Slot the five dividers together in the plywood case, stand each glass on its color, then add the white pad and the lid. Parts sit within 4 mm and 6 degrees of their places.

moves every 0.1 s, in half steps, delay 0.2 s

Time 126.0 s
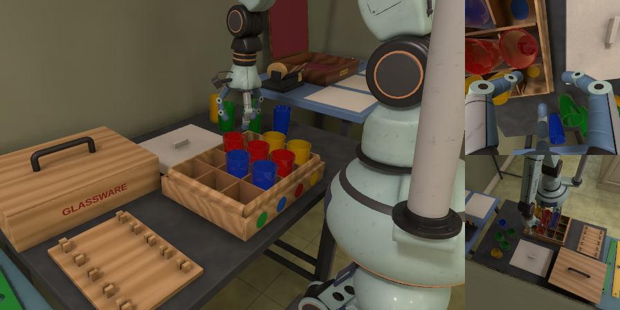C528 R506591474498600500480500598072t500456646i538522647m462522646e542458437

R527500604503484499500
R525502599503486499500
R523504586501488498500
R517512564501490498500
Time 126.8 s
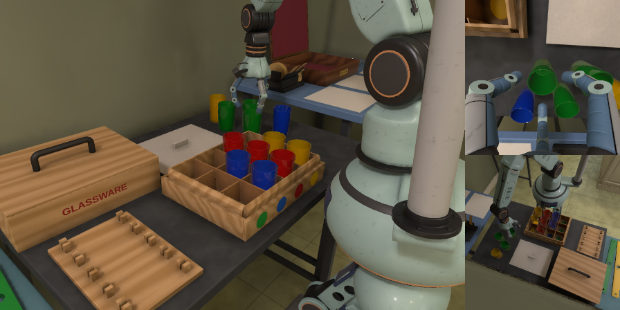C528 R516594511500600501462499592072t500456646i538522647m462522646e544468456

hold
hold
R500510500
R500520500
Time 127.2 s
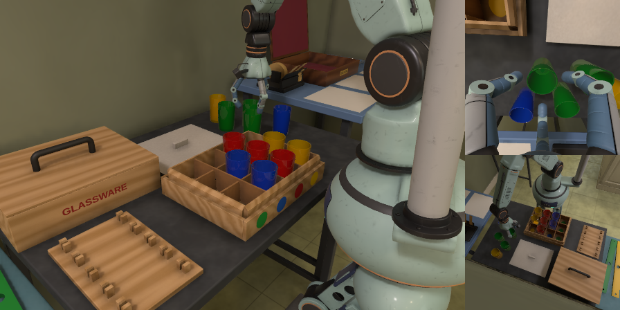C528 R517594511500600501462499592072t500456646i538522647m462522646e544468457

R500526500
R500526500t500506500i495497500m505497500
R500522500t500512500i490494500m510494500
R500516500t500512500i490494500
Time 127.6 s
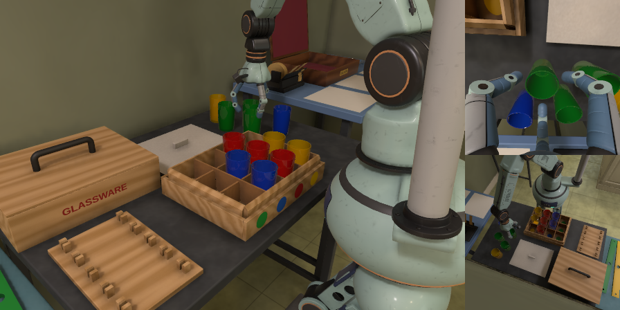C528 R517598511500600501462499592072t500456646i538522647m462522646e543470459

R498508499t500512500i490494500m510494500
Rt500498500i501500500m510494500
R500502500t500506498i492494497m507496498
Rt500513495i483489493m514492494
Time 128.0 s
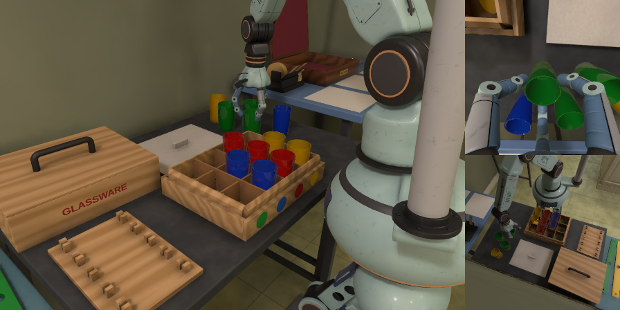C528 R516601511500600501462499592053t500466647i530518647m470517647e542472460

Rt500521493i475486489m518489491
hold
hold
R500484500t500518494
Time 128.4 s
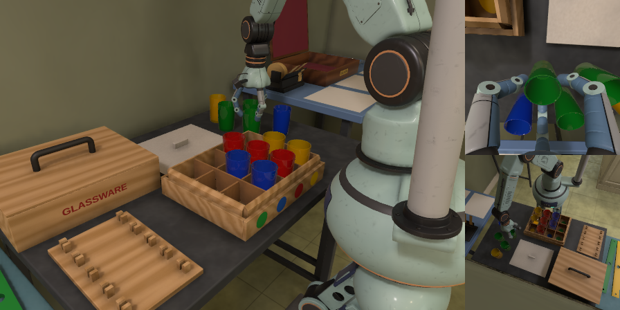C528 R516601511500600501462499592050t500466646i530518646m473516646e542472460

R499466497
R495442481500496500500i478484491m519490492
R490426460500492500500
R486422439500486500500
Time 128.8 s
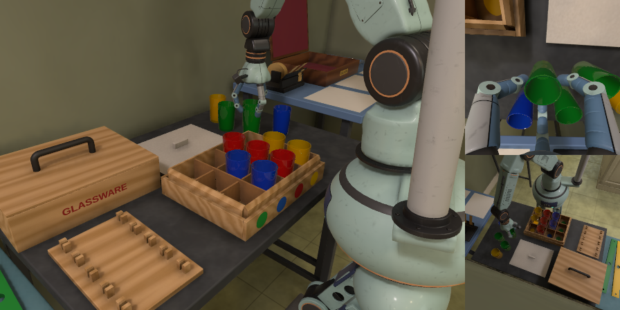C528 R516596510500600501462499592050t500467646i530518646m473516646e542470458

R481428423500484500500
R477434414500482500500
R477440409498480499500
R475456401498480499500
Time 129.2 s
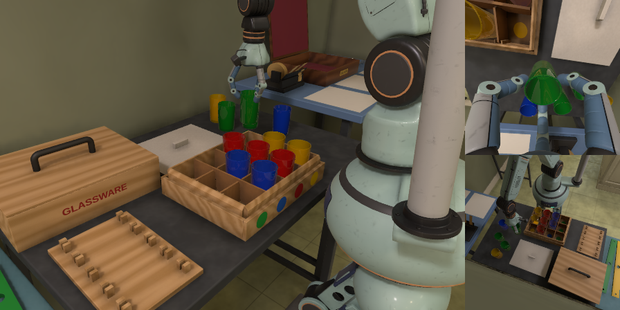C528 R513582499499600501453498588050t500467646i530518646m473516646e547459444

R473476396498478499500
R472490393497476501500
R471496392497476501500
R471498392498478499500
